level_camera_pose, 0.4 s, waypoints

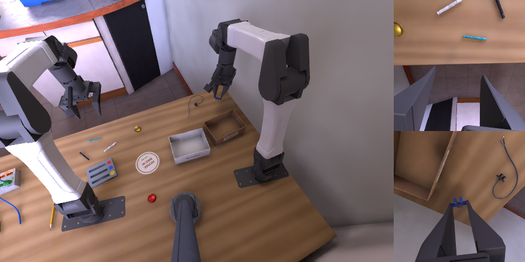R 89 524 506, 0 100 1, -92 0 39, 24. L -414 521 406, 1 100 0, -98 1 -19, 75. Camera 632, 0 84 54, 100 0 0
R522631376500600501408500539024 L396630351501600500402501481075

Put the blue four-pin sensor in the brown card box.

R528631355500600501400500492022
